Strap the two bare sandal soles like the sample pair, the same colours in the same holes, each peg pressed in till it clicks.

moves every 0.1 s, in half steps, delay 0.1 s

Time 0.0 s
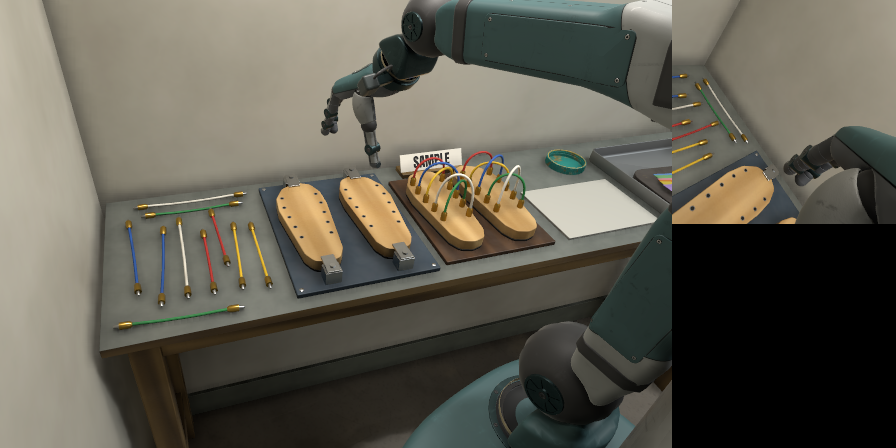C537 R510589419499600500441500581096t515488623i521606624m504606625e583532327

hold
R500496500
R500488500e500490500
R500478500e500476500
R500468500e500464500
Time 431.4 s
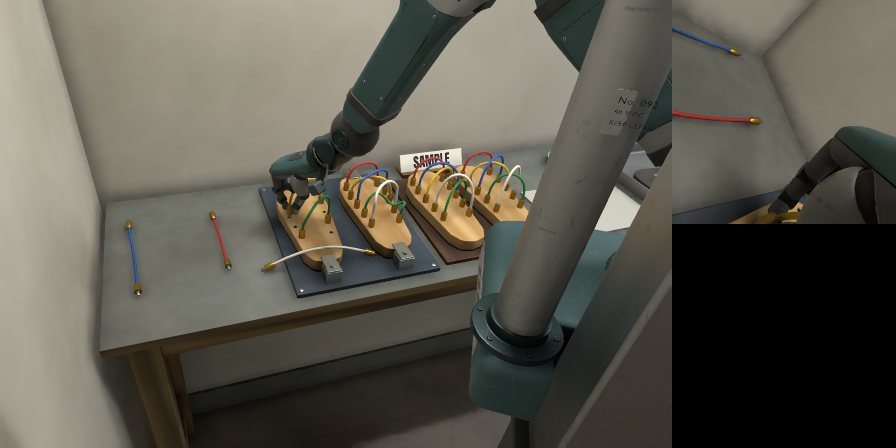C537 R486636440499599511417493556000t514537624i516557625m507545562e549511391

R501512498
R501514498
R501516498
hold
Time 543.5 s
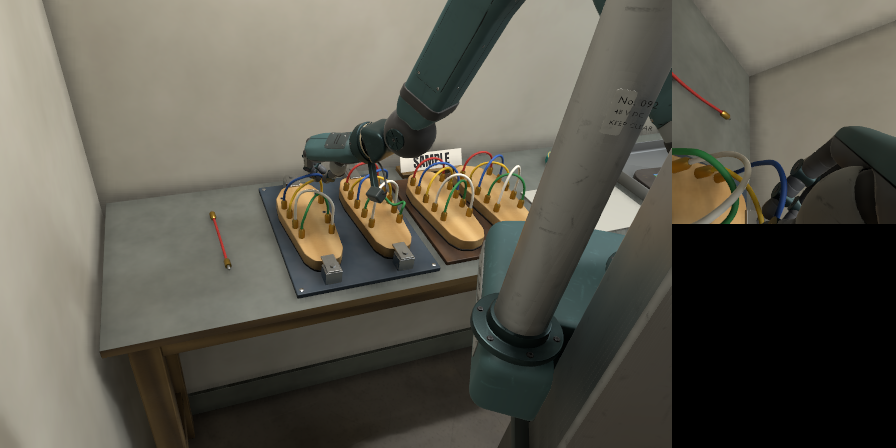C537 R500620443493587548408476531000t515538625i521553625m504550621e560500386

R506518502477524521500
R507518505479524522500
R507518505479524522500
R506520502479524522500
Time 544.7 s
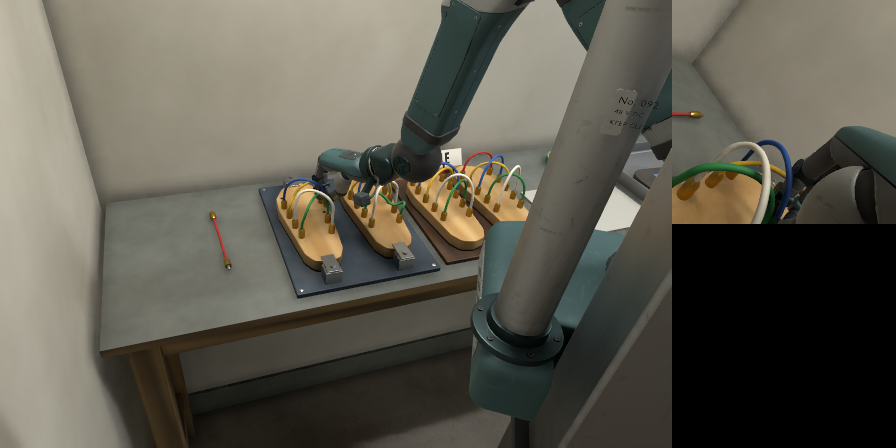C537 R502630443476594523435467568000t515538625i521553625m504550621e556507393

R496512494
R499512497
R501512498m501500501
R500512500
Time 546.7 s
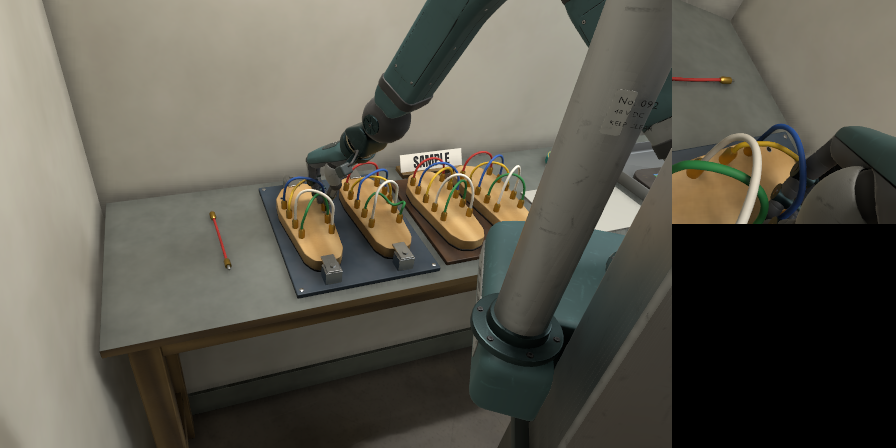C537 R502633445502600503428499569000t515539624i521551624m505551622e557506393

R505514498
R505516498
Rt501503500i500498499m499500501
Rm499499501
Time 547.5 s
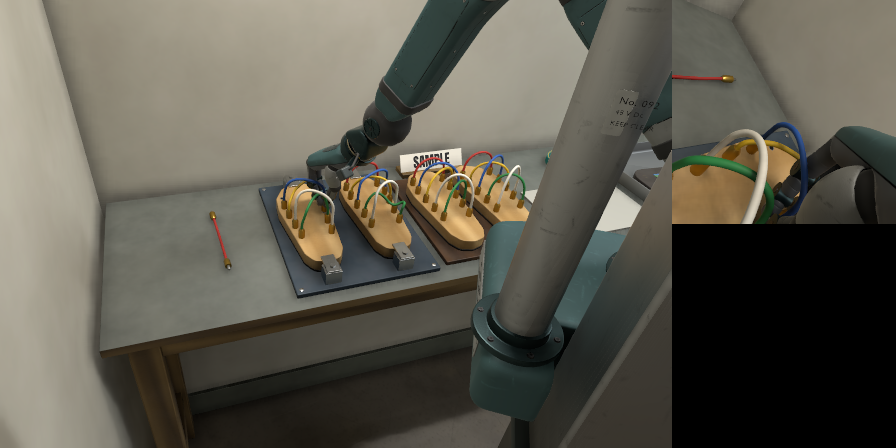C537 R502634445501600503428499569000t516541624i522552624m504550622e557507393

R501506498
R501510498t499500499i499498499
R501516496
R501522496t498501499
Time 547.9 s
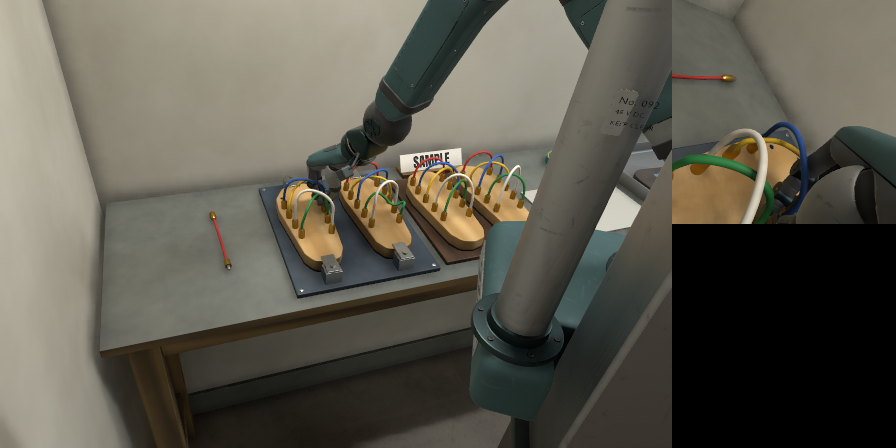C537 R502634445502600503428499569000t517541624i522553624m505550622e557507393

R501526496i500497499m500501501
Rt497504499
Rt497505499i500498500m500501501
R501518496
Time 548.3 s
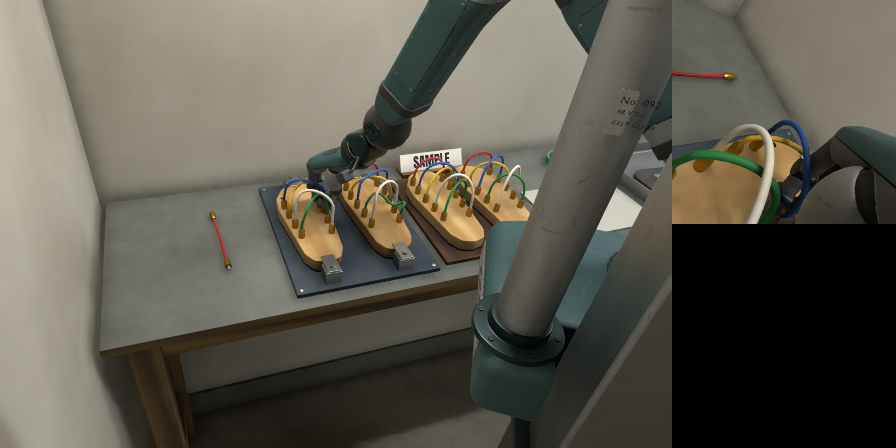C537 R502636445501600503428499569000t516540624i522552624m505548621e556508394

hold
Rt499498500i499501501m499505504
R501512498i499498501m499502504
R500504500
R499500502i500495499m500501503
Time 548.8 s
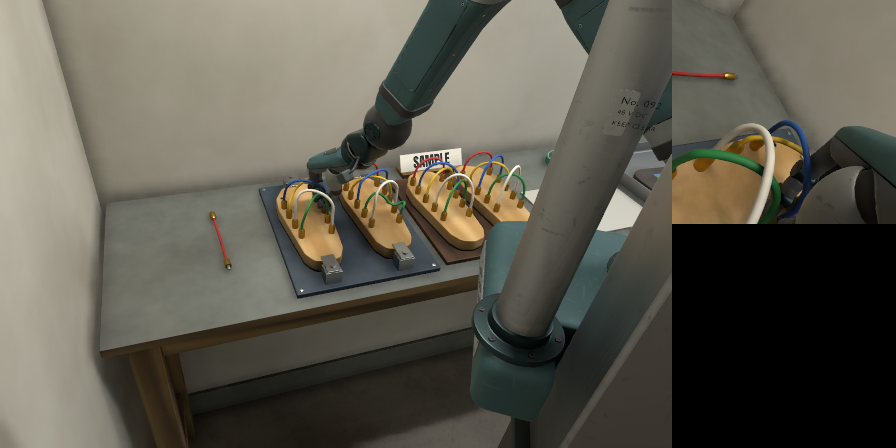C537 R502636444501600503428499569000t516539624i521553625m504548622e556507394

R500498500i500494498m500499502
R500496500t500503500i499497499m500503502
R500492500t500504499i499497499m500503501
Ri499497499m500502500
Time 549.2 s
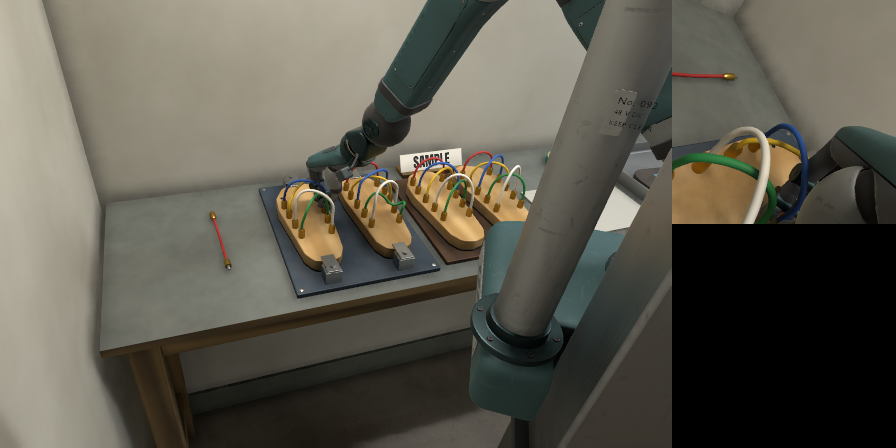C537 R502635445502600502428500569000t515538624i522551625m504547624e556507393

Rt500503499
hold
R500496500
Ri500496499
R499496502t500501500i500499500m500503501
R496496505t500495500i500506500m500510501
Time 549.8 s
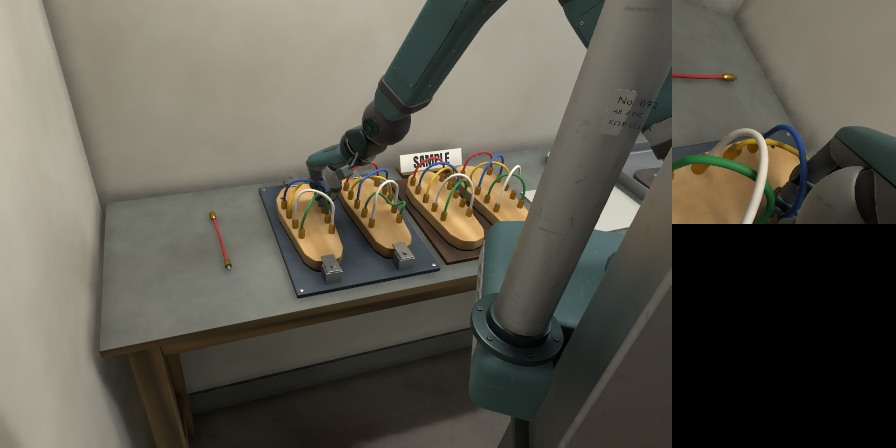C537 R502634444502600502428500569000t516540624i521551626m504548624e557507393

R505488510500502500500t500490500i500513500m500516501
R514476518500504500500t500489500i500517501m500516501
R519458522500506500500i500512499m500514500
R519438524500506500500i500504499m499511501
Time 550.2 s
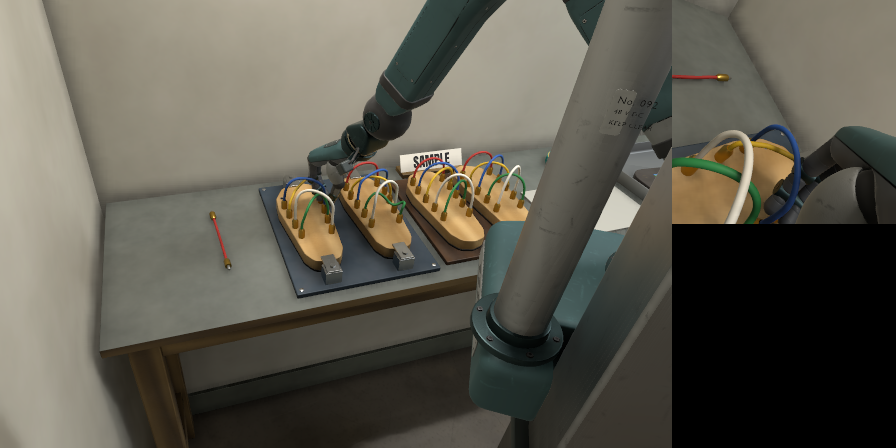C537 R503632446502600502429500570013t515532624i521561626m505559624e558505393

R516434519500504500500t500499500i500500499m499509501
R511438511500502500500m500500501
R507458505500502500500m500497500
R503482503
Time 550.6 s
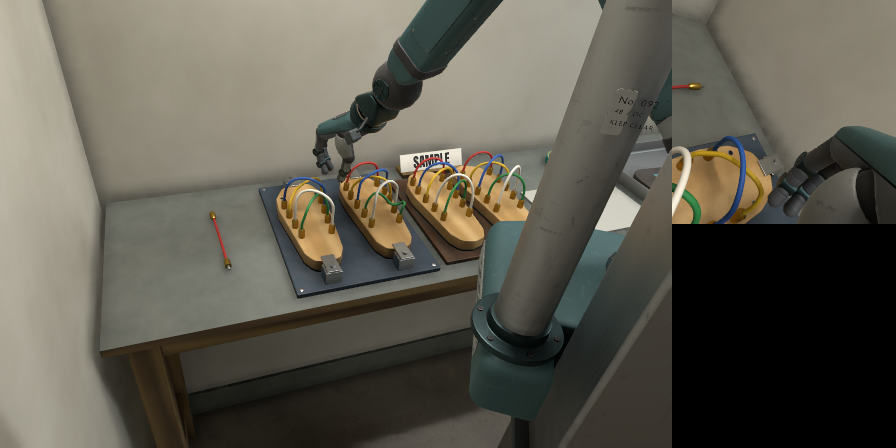C537 R506620450502600502431500572025t515528624i521566625m504569625e564499389

Rm500498500
hold
hold
Rt500498501i500503501m500498499
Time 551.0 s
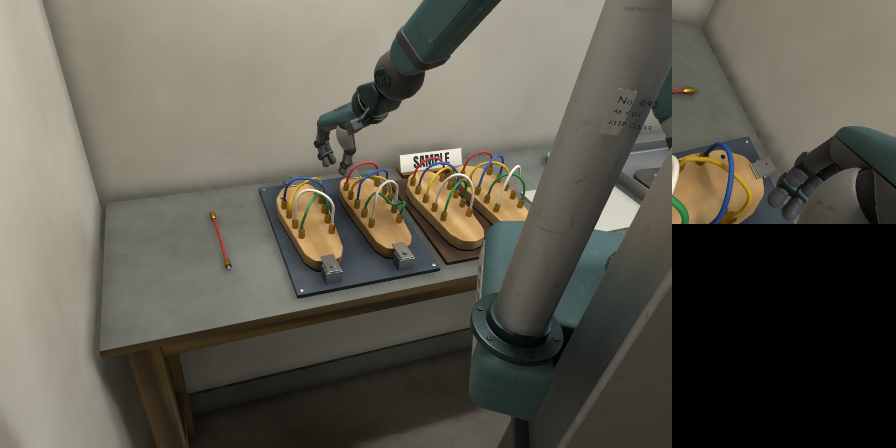C537 R506617450502600502431500573023t515528624i521566625m504566625e565498388

Rt499488502i498514503m501488491
Rt499474502i496528502m501479473
Rt500466499i495534498m502480458
Rt501471497i496526496m501492463
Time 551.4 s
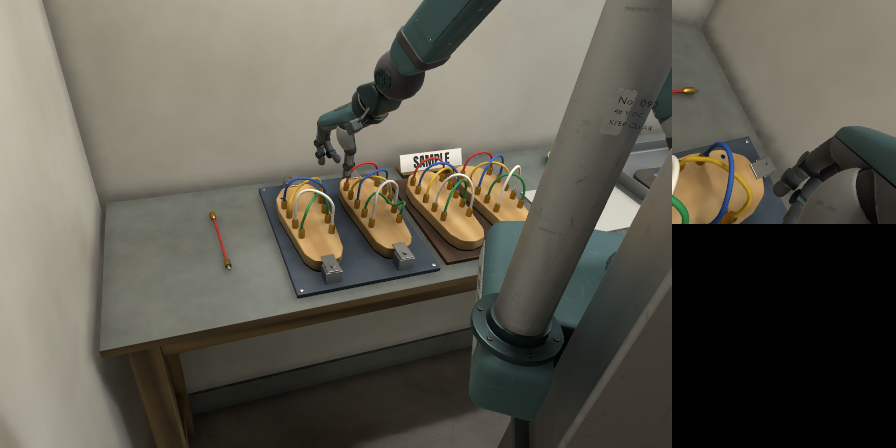C537 R506617450502600502431500573041t514511627i519586628m505548607e565498388

Rm501499476
hold
Rt500497499
Rt500501500i499497501
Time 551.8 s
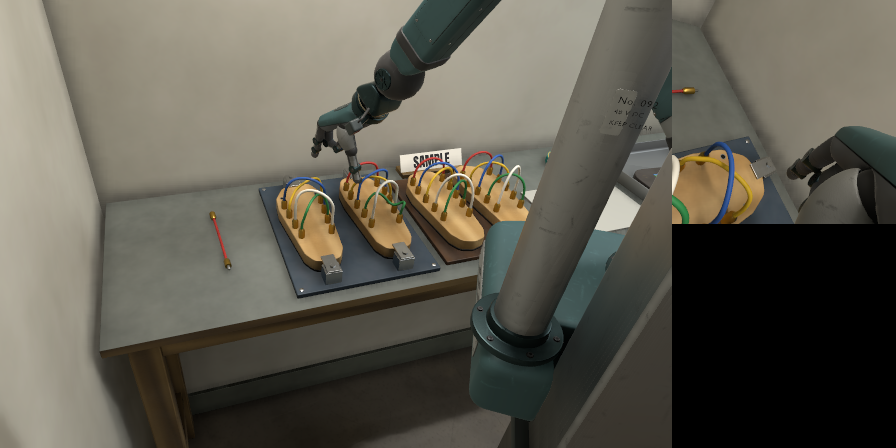C537 R506617450502600502431500573070t515489623i516604624m506544575e565498388

R485496488504490500500t500513501i499487501
R462494470510478497500t500516500
R447494458513468494500t500514497i500489497
R444496455515466495500t499511491i500490489
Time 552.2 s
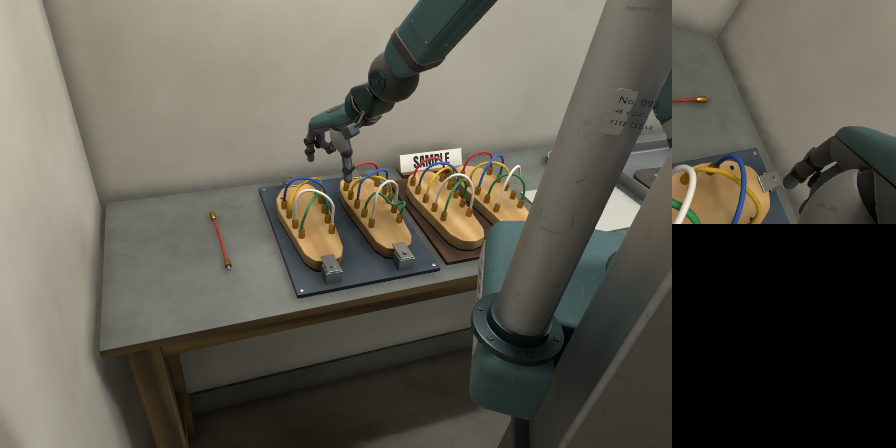C537 R502617447503600507424498565051t516502624i515591626m506544575e564497386

R444498455515466495500t500512483i501488482
R443498452515468495500i501490485
R443500452516468498500t501511490i501491492
R444500451516468498500t501511496i501490498
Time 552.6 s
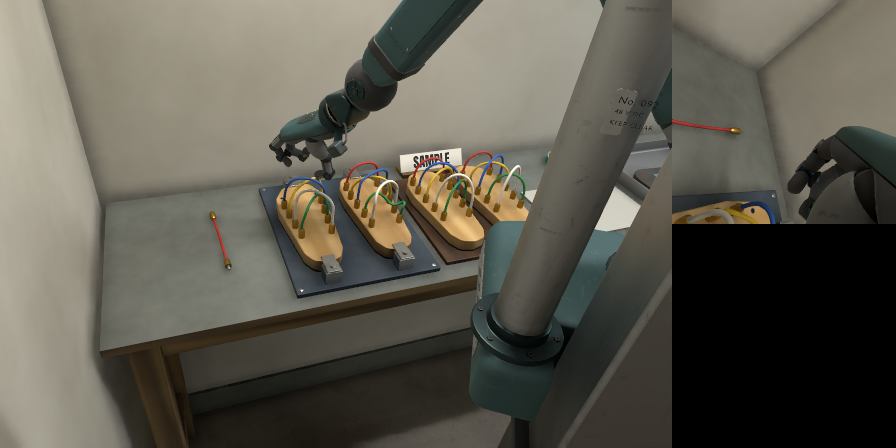C537 R490616439504598519411495545030t516515608i516577608m506544575e560498383

R444500451517468496500t501510499i500495500
R441500452517468496500t500502500i500495500
R441502452518468498500t500499500i500497500
R442504450518468498500t500498500
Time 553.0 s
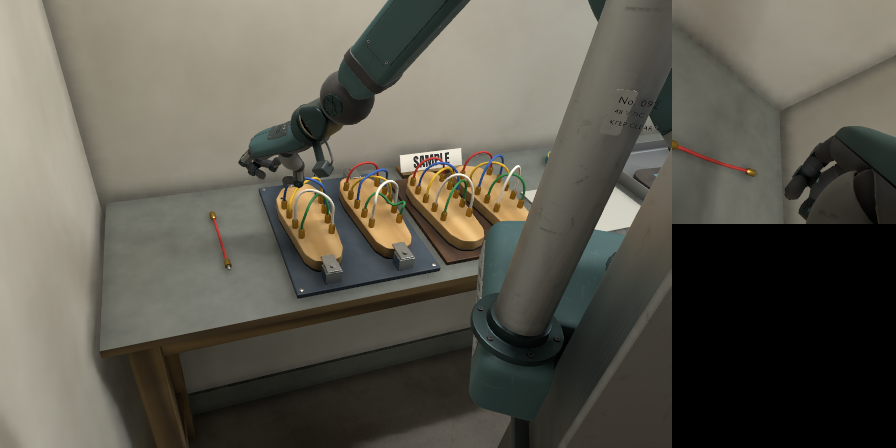C537 R478616430501595531403494522018t517524606i517569608m506544575e555499379

R442514450518468498500t500502500
R444530451518470498500
R450554457515474499500i500497499m500500499
R460574465513478499500t501500500i500499500
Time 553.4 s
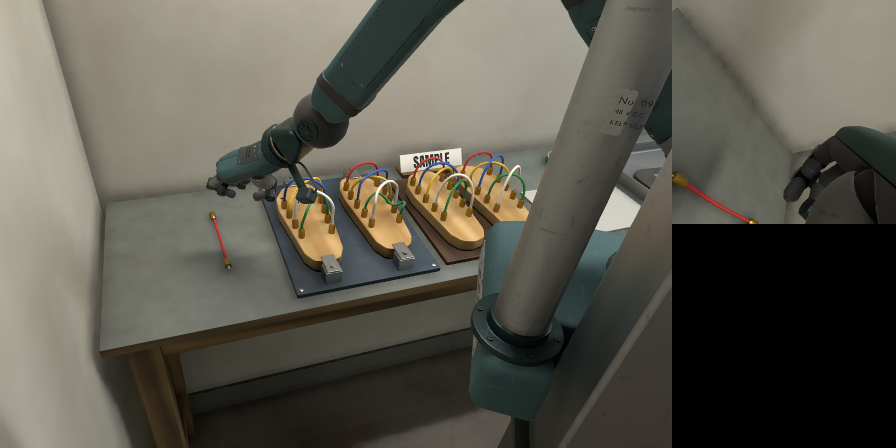C537 R467620421494590543400494500016t517525606i517567608m506544575e548503376

R470580473511484500500t500502499i500497499
R476574478508488501500t501501500i500501500
R486564486t500501500m500500501
R493554491502496501500
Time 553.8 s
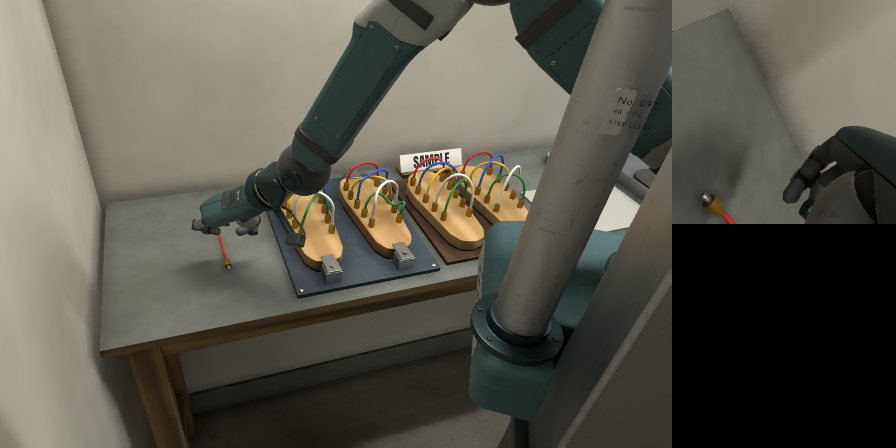C537 R460636416490587548401495488013t517527606i517566607m506544574e538514377

R498534495
hold
hold
hold
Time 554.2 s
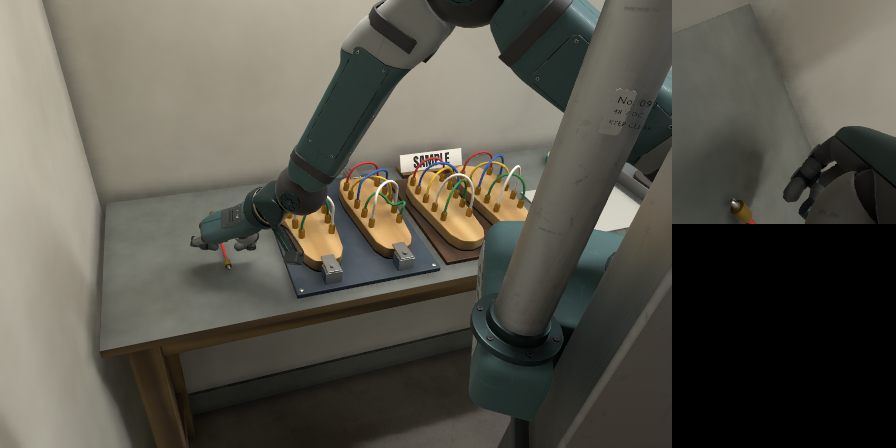C537 R460642415489587549401495487014t517527606i517567607m506544575e534520378

R500516500
R500530500
R500538500
R500536500
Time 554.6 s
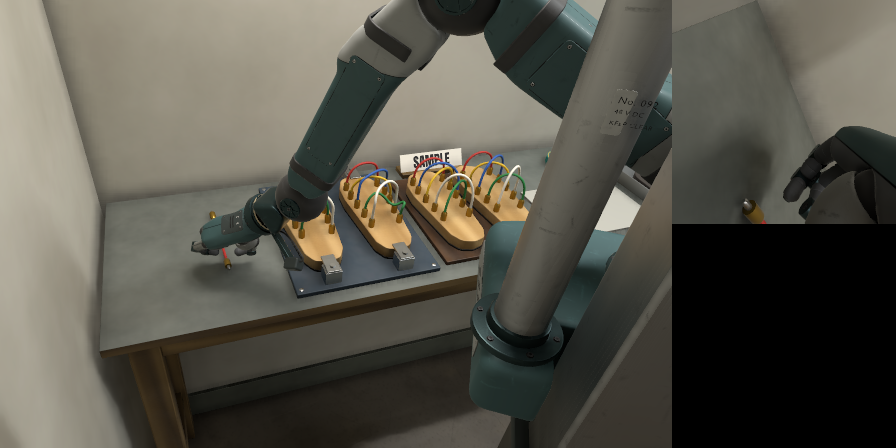C537 R460646416489587549401495487014t517527606i517567607m506544575e533522379

R500530500
R500522500
hold
R503504499
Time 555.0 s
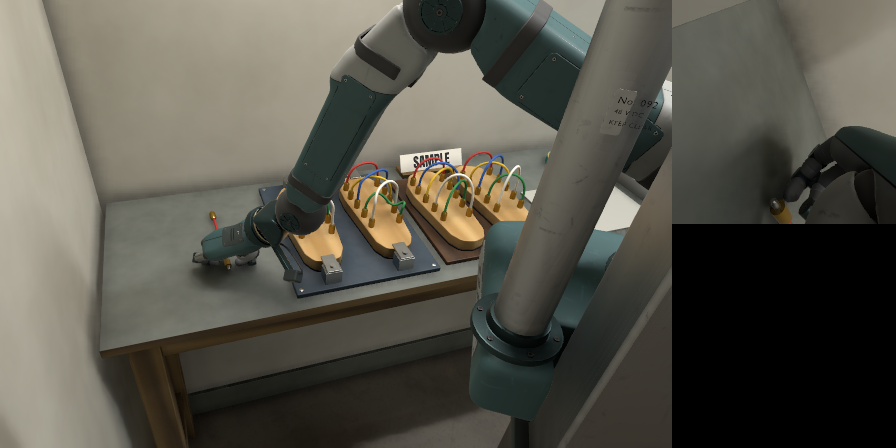C537 R460651416489587549401495487014t517527606i517567607m506544575e530527380

Rt501499501
hold
Rt501504501i500496500
hold
Ri500496501
Rt501503500i500495500
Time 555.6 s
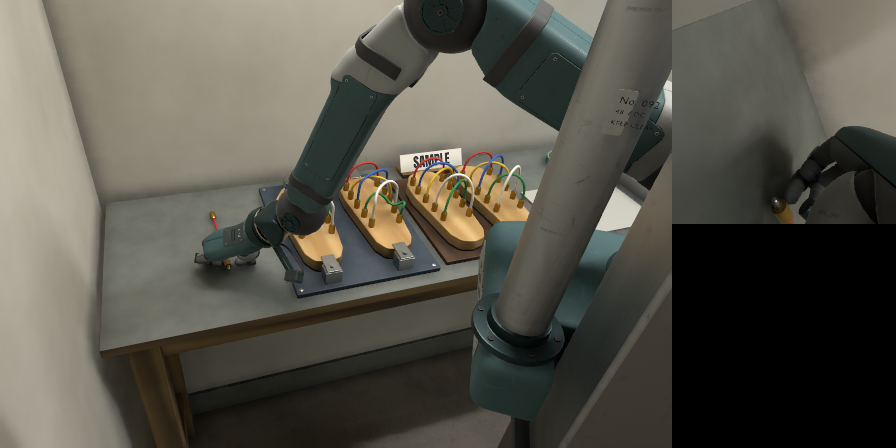C537 R460651415489587549401495487010t516529606i518564607m506544575e530527380

Ri501495500
R500504500t502502500i501495500
Rt501497500i501495500
Ri501495500
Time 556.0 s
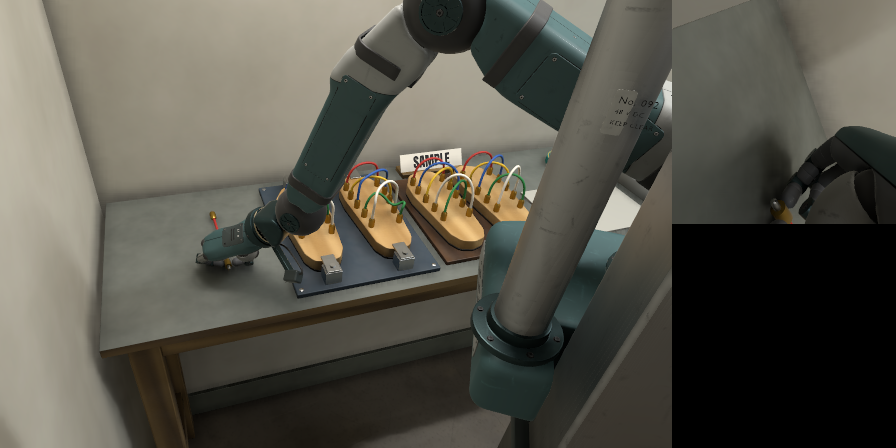C537 R460651416489587549401495487005t517532606i518559608m506544575e530527380

Ri500495500
Ri500496501
Ri500496501
Ri500498500
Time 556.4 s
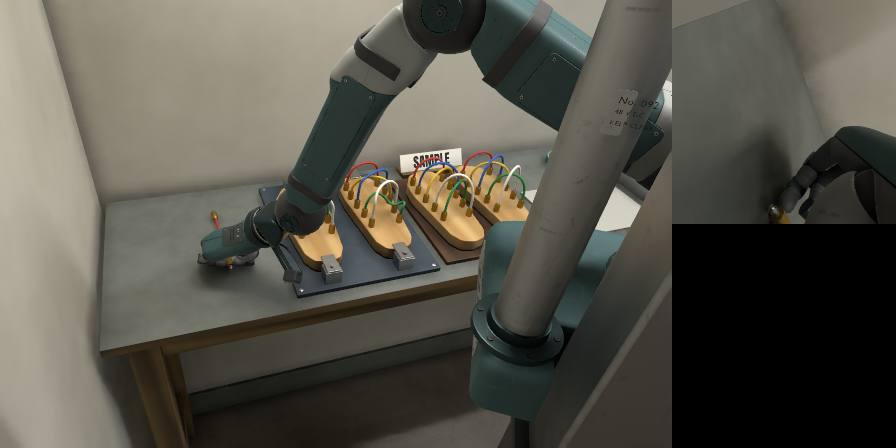C537 R459651415489587549401495487006t517529606i519555608m506544575e530527380

Rt500502500i500498499m500500499
Rt501505499i501497498m500500497
Rt501506499i501496498
Ri501496498m500500497
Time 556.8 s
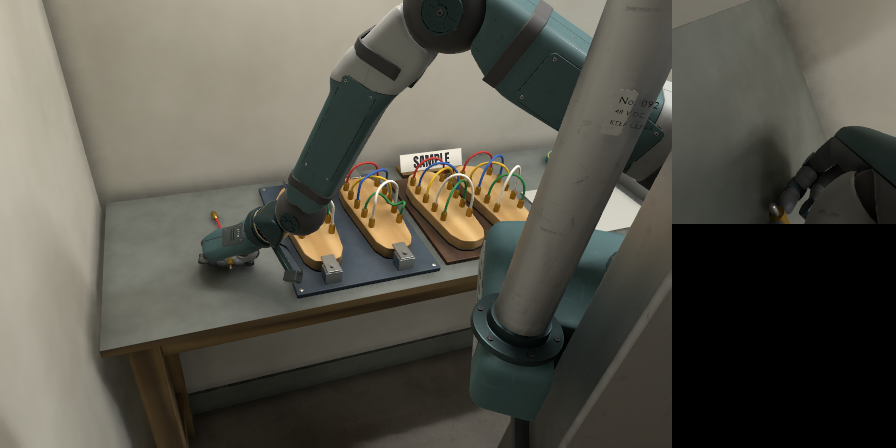C537 R460651415489587549401495487003t517531606i519554607m506544573e530527380

Ri501494498m500500497
Rm500500497
Rm500500497
hold
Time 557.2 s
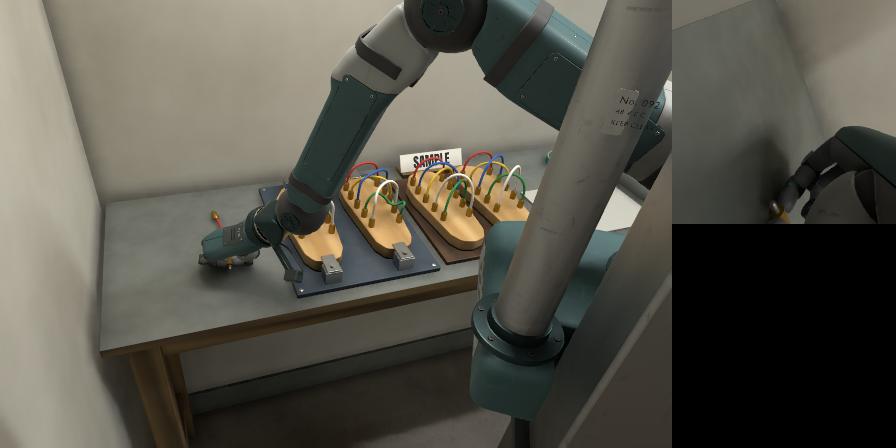C537 R460651415489587549401495487002t518533606i519555608m506544569e530527380

R502498501m500500497
R502492501
R500484500i501494496m500500497
R502480501502500501500t499501498i500495497m500500497
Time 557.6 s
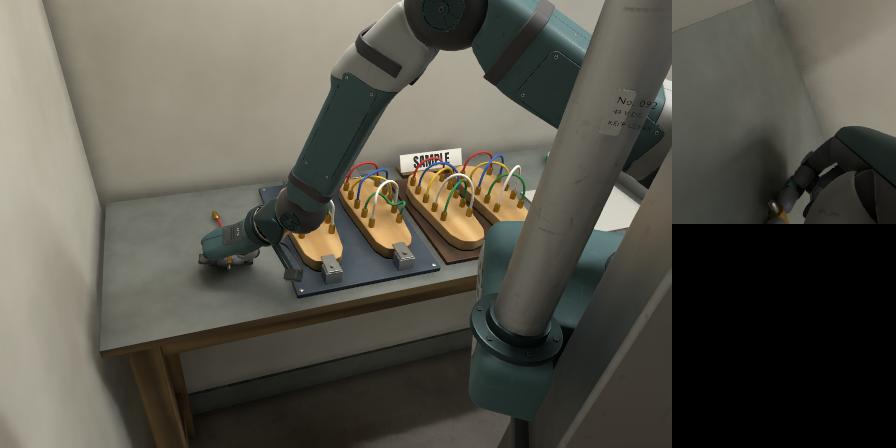C537 R460650415489587548401495487002t518532607i519555609m506544566e531526380

Rt499500499i500497498m500501498
R499494502m500501501
Rt500500499m500500502
Rm500500503
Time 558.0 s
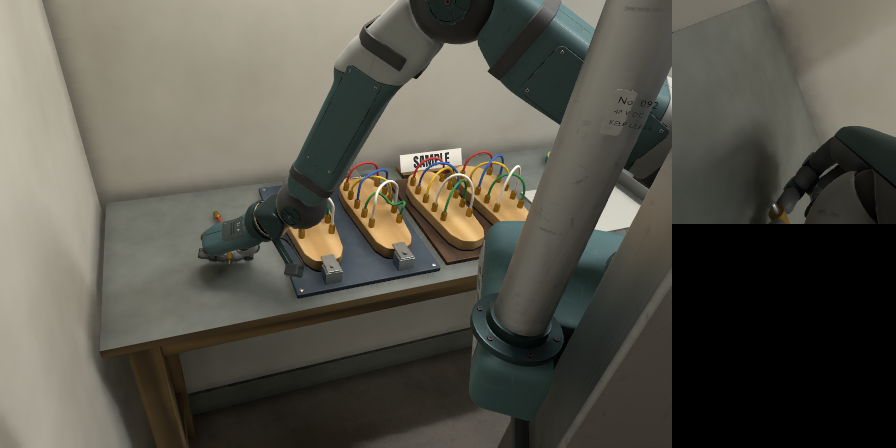C537 R460648415489587549401495487003t517532606i519555608m506545565e532524379

hold
R501492498t500502499i501495497m500500501
R501474498t500503499m500500498
R500450500t500504499i501494497
